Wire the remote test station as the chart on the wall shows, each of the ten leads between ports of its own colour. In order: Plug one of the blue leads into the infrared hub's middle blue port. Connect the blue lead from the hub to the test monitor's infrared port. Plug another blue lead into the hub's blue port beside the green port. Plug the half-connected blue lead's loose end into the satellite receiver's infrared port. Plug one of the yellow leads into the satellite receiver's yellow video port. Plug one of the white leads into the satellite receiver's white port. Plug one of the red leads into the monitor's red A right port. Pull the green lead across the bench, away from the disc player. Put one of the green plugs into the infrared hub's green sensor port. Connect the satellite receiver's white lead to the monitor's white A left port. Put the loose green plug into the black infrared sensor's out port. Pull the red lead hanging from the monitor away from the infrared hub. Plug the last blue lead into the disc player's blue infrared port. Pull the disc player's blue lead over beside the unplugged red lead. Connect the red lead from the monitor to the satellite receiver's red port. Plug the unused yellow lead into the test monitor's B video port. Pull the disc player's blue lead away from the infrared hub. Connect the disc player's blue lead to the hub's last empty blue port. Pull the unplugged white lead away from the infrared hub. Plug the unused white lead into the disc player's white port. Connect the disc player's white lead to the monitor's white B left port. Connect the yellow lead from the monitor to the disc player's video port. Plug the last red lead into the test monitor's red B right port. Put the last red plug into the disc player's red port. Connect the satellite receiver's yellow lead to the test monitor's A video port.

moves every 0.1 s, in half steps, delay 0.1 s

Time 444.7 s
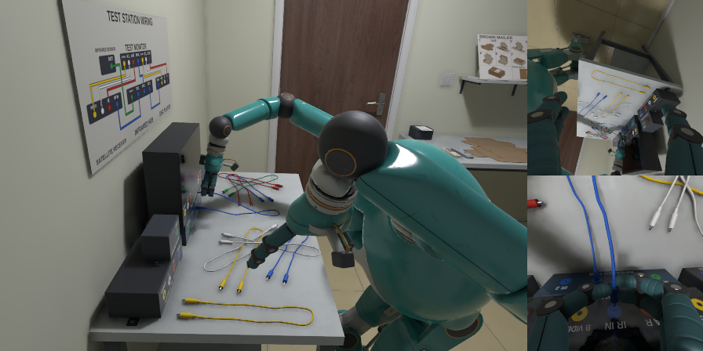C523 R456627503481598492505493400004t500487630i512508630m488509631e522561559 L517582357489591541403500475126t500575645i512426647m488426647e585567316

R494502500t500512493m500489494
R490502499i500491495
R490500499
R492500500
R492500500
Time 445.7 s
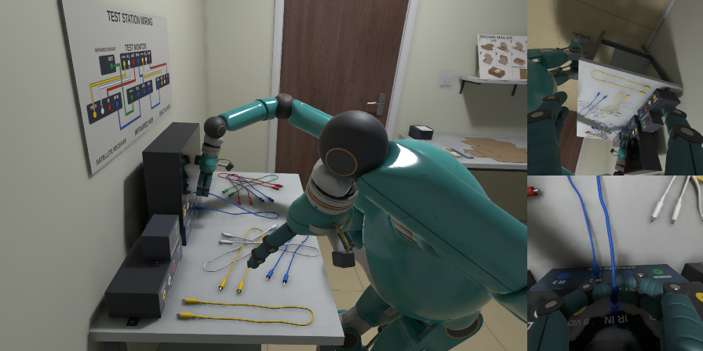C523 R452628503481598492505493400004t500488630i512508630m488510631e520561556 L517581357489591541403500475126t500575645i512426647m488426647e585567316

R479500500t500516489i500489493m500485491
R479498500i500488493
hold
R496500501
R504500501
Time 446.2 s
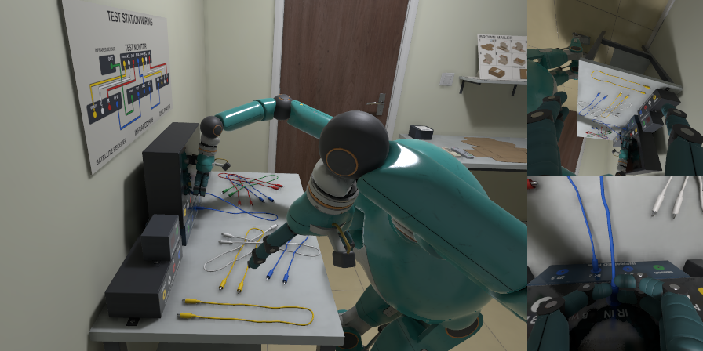C523 R450628503481598492505493400003t500488630i512507630m488509631e519562554 L517582357489591541403500475126t500575645i512426647m488426647e585567316

R504500499
Rt500515490i500489494m500486492
Rt500514491i500490495m500487493
Rt500515490i500490494m500486492
Ri500489494
Rt500511493i500494496m500491494
Rt500501498i500503499m500501497
Rt500494500i500510500m500507499
Rt500493500i500510500m500509499
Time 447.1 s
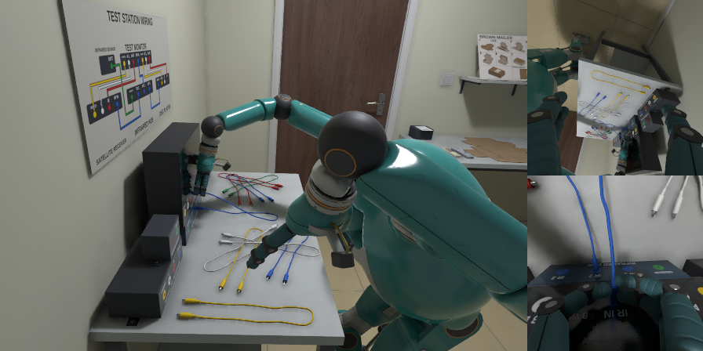C523 R450628503480598492505493400004t500488630i512508630m488510631e519562555 L517582357489591541403500475126t500575645i512426647m488426647e585567316

Rt500493501i500509501
Rt500497499i500504500m500504500
Rt500500499i500501500m500501500
R502498501
R508484502
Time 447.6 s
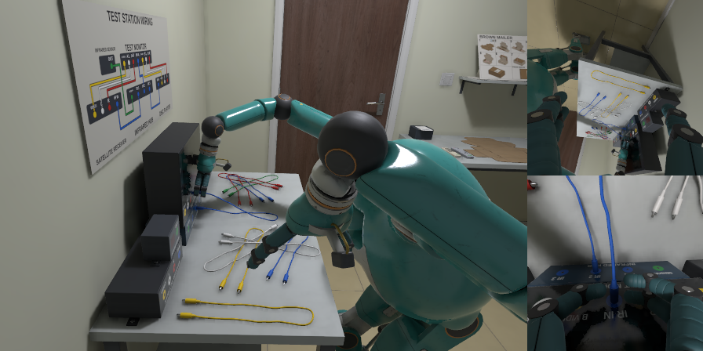C523 R450628503480598492505493400020t500481629i512518630m488518630e519562555 L517582357489591541403500475126t500575645i512426647m488426647e585567316

R518470501
R540466493500496500500
R557472477500488500500
R564494448498478499500
R565518422499470498500e493494488
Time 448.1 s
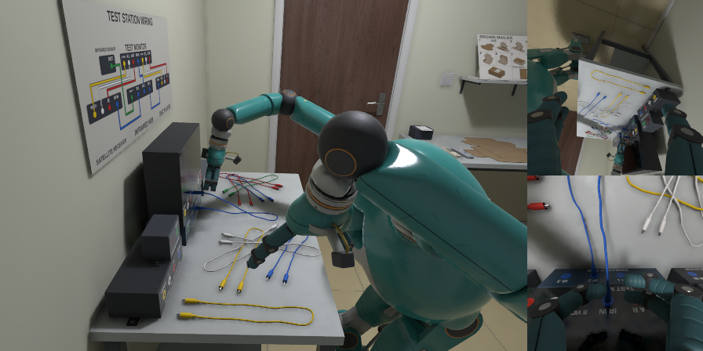C523 R460621500480598491512493401019t500481629i512518630m488518630e523558559 L517582357489591541403500475126t500575645i512426647m488426647e585567316

R566528407499464498500e484496476
R564528405497458497500e478504470
R564528405497454497500e473508465
R564530406497452497500e469512457
R564528406497450497500e468514453
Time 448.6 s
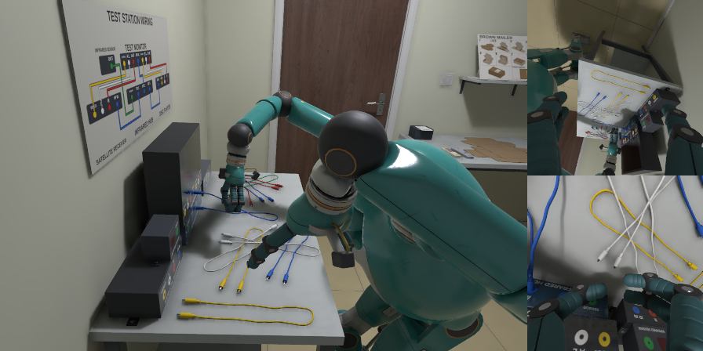C523 R479628474487598483548491413019t500481629i512518630m488518630e518558552 L517581357489591541403500475126t500575645i512426647m488426647e585567316

R564528406497450497500e467516444
R564528406497452497500e467518438
R562528406497456497500e468518428
R559530409497460497500e471520424
R555530416499466498500
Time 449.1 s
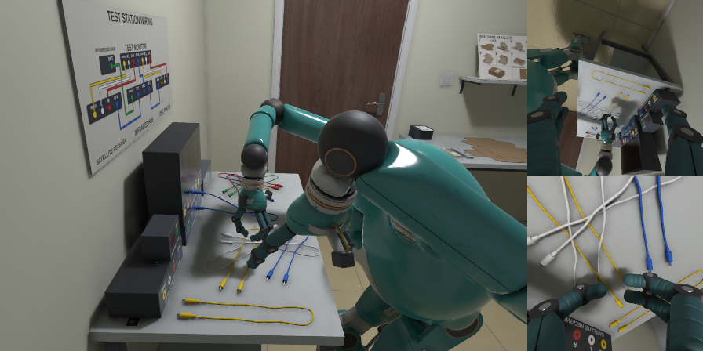C523 R497636448499597478581488443019t500481629i512518630m488518630e509562535 L517582357489591541403500475126t500575645i512426647m488426647e585567316

R549528429498474499500
R540528443498482499500
R526532462498488499500
R515532477
R505520491500498500500
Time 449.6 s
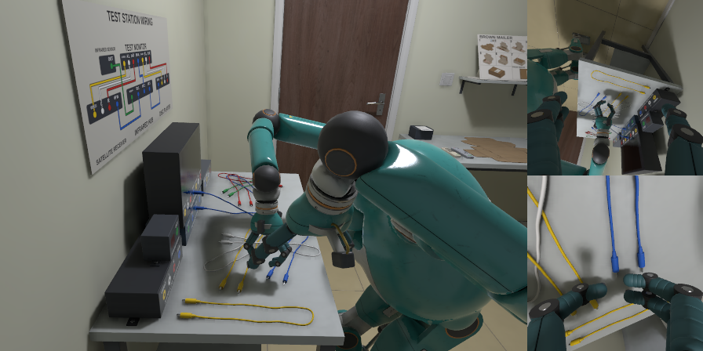C523 R508645432505597477591486460019t500481629i512518630m488518630e504569518 L517582357489591541403500475126t500575645i512426647m488426647e585567316

R501506498
hold
hold
R507508512
R514518523498498499500e502500521
R512530522
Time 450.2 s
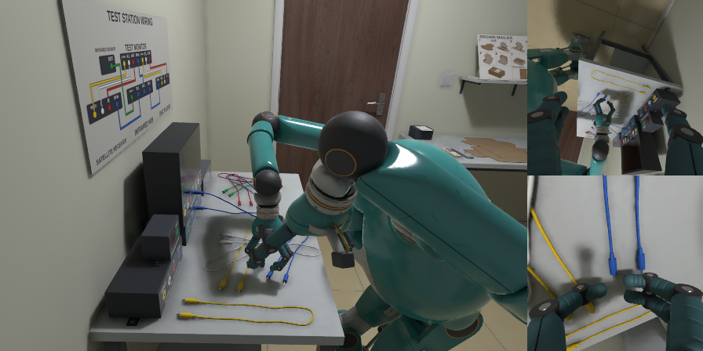C523 R509647432505597477591486461019t500481629i512518630m488518630e504570517 L517582357489591541403500475126t500575645i512426647m488426647e585567316

R507538517498498501500
R506536508
R501524502
R500512500
hold
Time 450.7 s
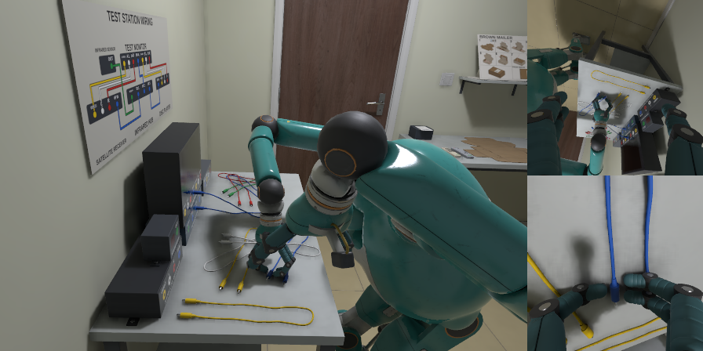C523 R511655436504597476592486462018t500482628i512518630m488518630e504574521 L517582357489591541403500475126t500575645i512426647m488426647e585567316

Rt500499502
Rt500498502
Rt500502502i500496500m500496500
Rt500503502i500495500m500495500
hold
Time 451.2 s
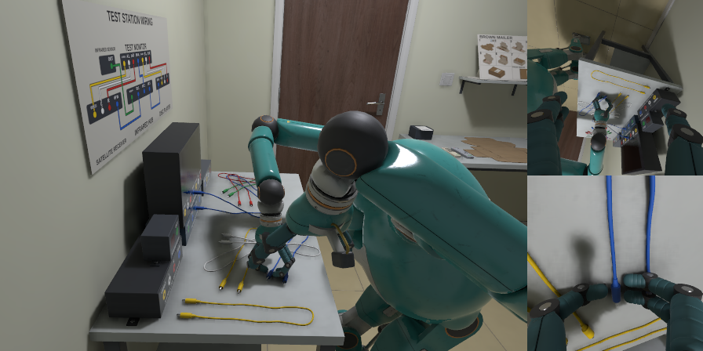C523 R510655436504597476592487462017t500483628i512517630m488517630e504574520 L517582357489591541403500475126t500575645i512426647m488426647e585567316

Rt500503501i500495500m500495500
Ri500495500m500495500
Rt500502501m500495500
Rt500498501i500496501m500501500
Ri500496501m500501500
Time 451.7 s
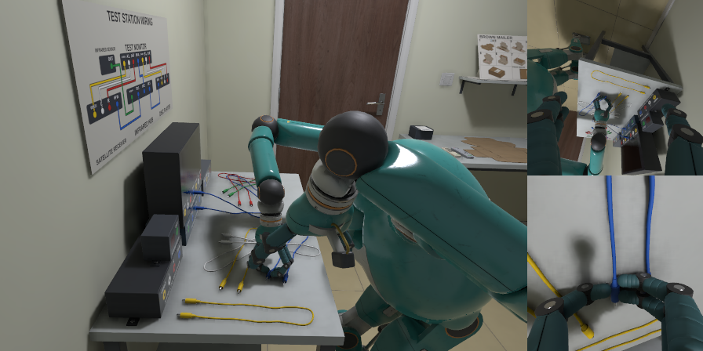C523 R511655435504597476592487462006t500487629i512510630m488511631e504574520 L517582357489591541403500475126t500575645i512426647m488426647e585567316

Rt500501500i500499500m500497499
Rt500503499
R498504501m500496499
R499496502t500503499i500499499
R499484502
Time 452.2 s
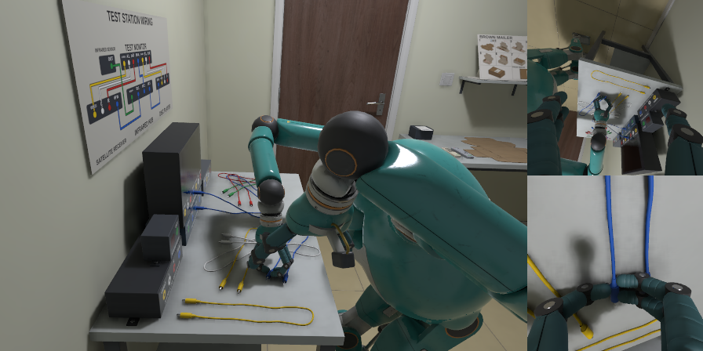C523 R511655435504597476592486462006t500487628i512509630m488510631e504574520 L517582357489591541403500475126t500575645i512426647m488426647e585567316

R500470500
R498466499t500503499i500497499m500496498
R500476500t500504499m500495498
R500492500t500505498i500496499
Ri500496498m500494497
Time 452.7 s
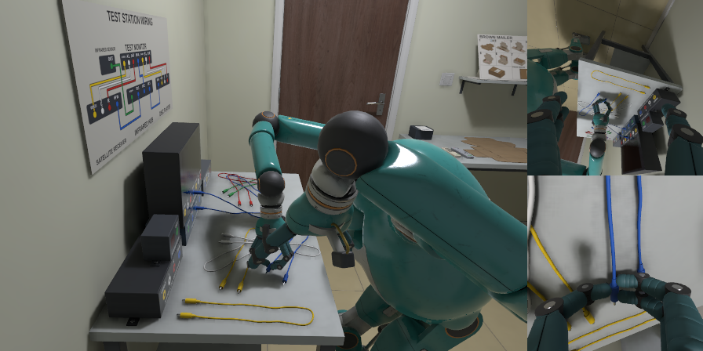C523 R511649436504597476592486462005t500487629i512509630m488510631e504571522 L517582357489591541403500475126t500575645i512426647m488426647e585567316

Rt500506497i500495498
R499498502m500493497
R493482508502506501500t500507496i500495497m500493496
R486464519503512505500
R472456537504518507500t500509496i500494497m500492496e514458531
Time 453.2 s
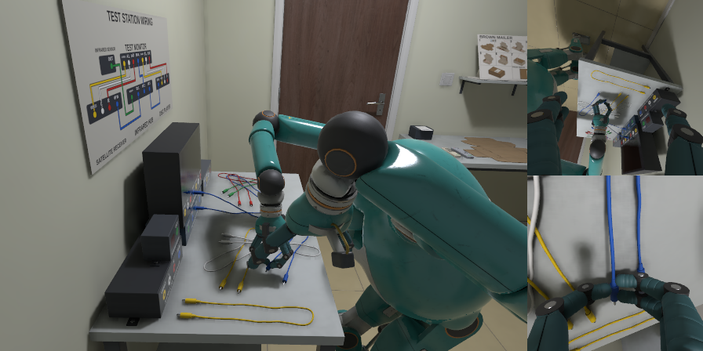C523 R510647436504597476591487460004t500487629i512508630m488510631e505570522 L517582357489591541403500475126t500575645i512426647m488426647e585567316

R458458556505526510500e520456546
R445466573509538513500t500509494i500493496m500491495e522462551
R437476585514546515500e523466549
R431488590518552516500e519472533
R429496591520556517500t500510494m500490495e516476524
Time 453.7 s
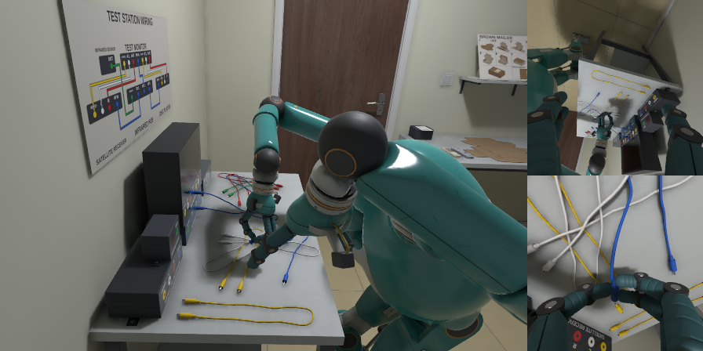C523 R497637453488598485576499435004t500488630i512508630m488510632e510559534 L517582357489591541403500475126t500575645i512426647m488426647e585567316

R429500591521556515500e512482516
R429502591522556511500t500511493i500492496m500489494
R429506591522554509500t500513492i500491495m500488493
R430514586521550506500i500490495m500487493
R436524575519540506500t500513491
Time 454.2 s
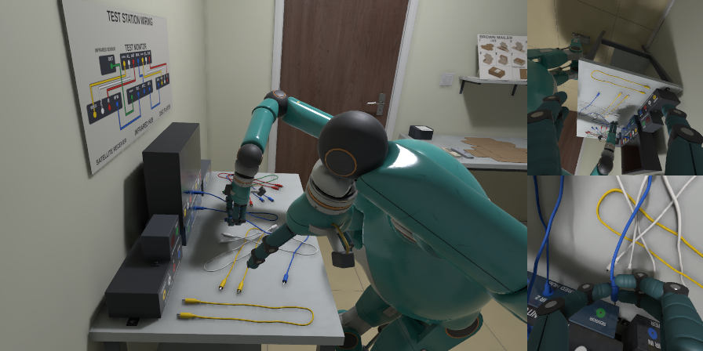C523 R477637480476596514531522408004t500488630i512508630m488510632e513556538 L517582357489591541403500475126t500575645i512426647m488426647e585567316

R443532564516532503500
R446536542510522501500t500512492i500491495m500488493e485526481
R448532520506514502500t500510494i500493496m500490495e484520470
R458520506504506501500e488518478
R468508501t500511493m500489494e491516487
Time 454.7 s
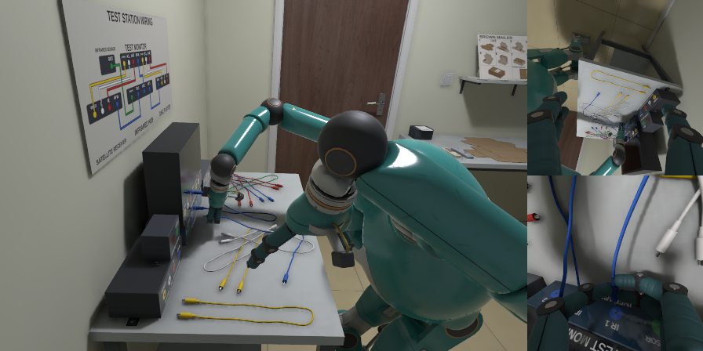C523 R461646495481593532504534406004t500488630i512507630m488510632e509562534 L517582357489591541403500475126t500575645i512426647m488426647e585567316

R481502501t500512492i500492495m500488493e498504493
Rt500513491i500491494e499500498
Rt500514491i500490494m500487492
hold
Rt500515489i500489493m500486491
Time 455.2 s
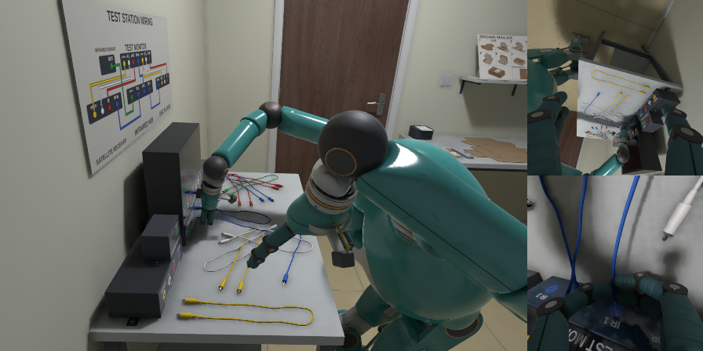C523 R456647495480592533504534406003t500488630i512507630m488510632e508564532 L517582357489591541403500475126t500575645i512426647m488426647e585567316

R497500497501500502500t500516489i500488493m500485491
R493502496500500506500t500517488
R492502498m500484490
R492500500499500502500
R490500499
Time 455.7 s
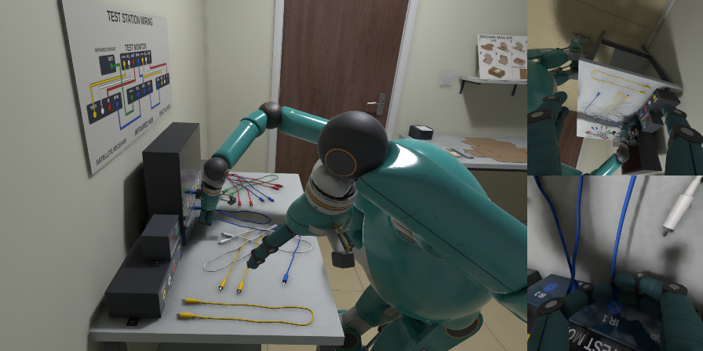C523 R455647495477592533502534406003t500488630i512507630m488510632e508565532 L517582357489591541403500475126t500575645i512426647m488426647e585567316

R490500499
R490500499
R490500499
R488500498
R482498499
